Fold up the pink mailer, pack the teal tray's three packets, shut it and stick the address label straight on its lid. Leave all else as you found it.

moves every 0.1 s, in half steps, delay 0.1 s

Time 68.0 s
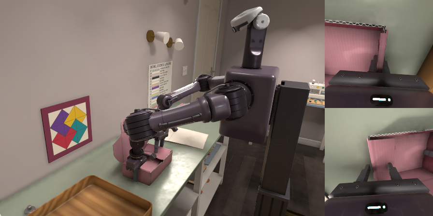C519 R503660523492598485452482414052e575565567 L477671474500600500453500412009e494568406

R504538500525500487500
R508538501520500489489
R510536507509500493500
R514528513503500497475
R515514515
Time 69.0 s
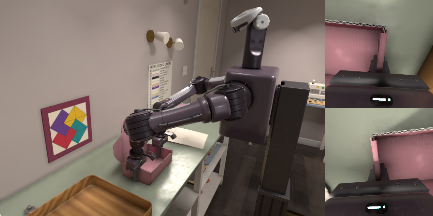C519 R505669527499600500453499412009e567566559 L477671474500600500453500412009e494569406

R507504503501502498500
hold
hold
R506514501501502498506
R506526501
R506532501
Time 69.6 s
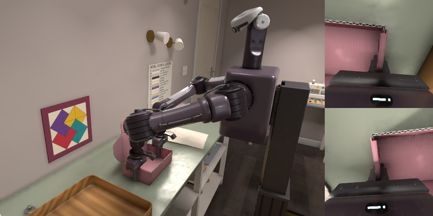C519 R505669527500600500453500412008e566566559 L477671474500600500453500412009e493569406

R506540501
R506540501498502499506
R509536500499504497512 L505512498498500499513
R509530500
hold
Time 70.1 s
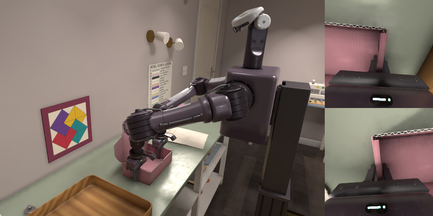C519 R505672528500600501452501412021e566568558 L477671474500600500453500412009e493569406

hold
hold
hold
R504522491 L510506507
R501494492 L509482508
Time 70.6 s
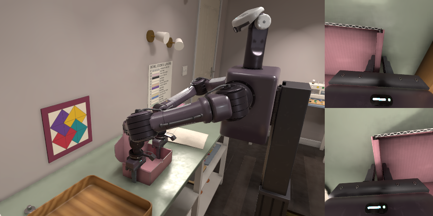C519 R505672528500600501452501412020e566568558 L476671473500600499454499411021e494569406

R501462492e481482483 L504452506
R502430494 L499430502
R506418496 L505426498
R509422500 L505428498e491466531
R505432498500500500500 L503434503e490458539
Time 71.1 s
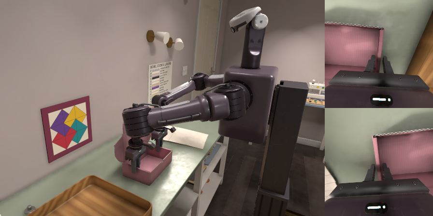C519 R504657527500600500452500412021e567561561 L476656474500600500453500411022e493563403

R497460488 L507462514e492474549
R491492476 L514494523e495496557
R496518479 L514518519
R500532489 L509532508
R506532496 L508532501
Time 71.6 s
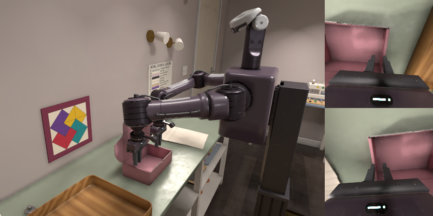C519 R502652524500600500452500412021e565558560 L477651478500600500453500411022e491556407

R508526497 L507526499
R507526499e481510472 L506524496
R509528500e480514472 L506526496
hold
R509522500 L506522496
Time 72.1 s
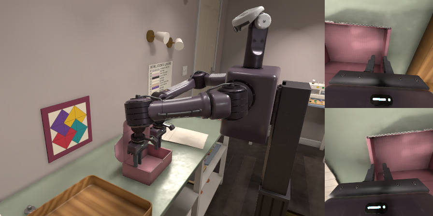C519 R502654523499600501452501412021e564558558 L478654479499600500454499411022e491558408

R509496500 L506494496
R509470500 L506468496
R507466499 L507466499
R511480496
hold
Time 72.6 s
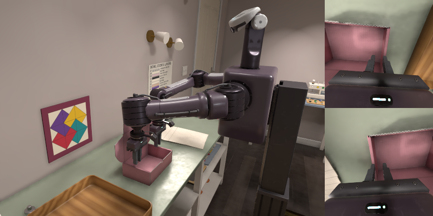C519 R501649523500600500452500412021e565557559 L477649479500600499453500412022e491556407

L505500498
R507502505500500500540 L506498502500504500540
R524490530e499494502 L528484516504516506540
R543478558e517470525 L554470530509530515540
R556478572499492502500e534468537 L572468540514542519540
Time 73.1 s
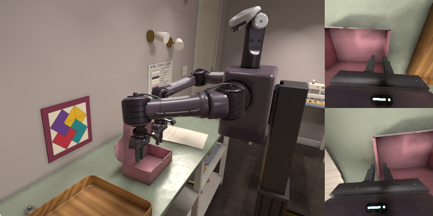C519 R504647528500600501452500412030e567555562 L481646481497600502446500416022e491555406

R560484578501486503500e542486538 L573474543514544517540
R558490582503484503500e546488535 L545486528510528511540
R552494581503482503500 L517502507503510503538
R536492583503482503500
R516494583502484505500
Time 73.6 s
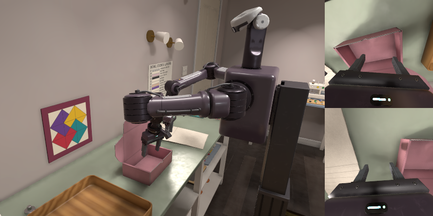C519 R518642550496600502465500406061e586547577 L492641488488598513426500432087e491553407

R480498576500484504500
R446500564501482503500
R426502551503482503500e413506455
R421506542502482505500e403510443
R421506531500480504500
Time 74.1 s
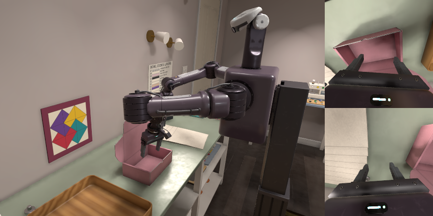C519 R506642569492600501481500402061e587546577 L492642488488598513427500432089e491553407

R433508519498480504500
R465506505499486502500
L505500498
hold
hold
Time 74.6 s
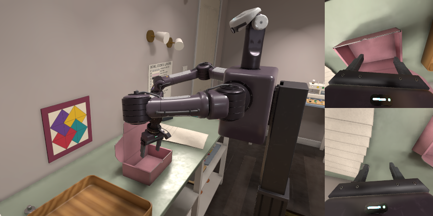C519 R492642577488599501490500401061e576547570 L492641488488598513427500432089e491554407

R519512462
B500497500
R518512464 B501493499
R518512469497492497500 B502487498
R520512474 B502481497
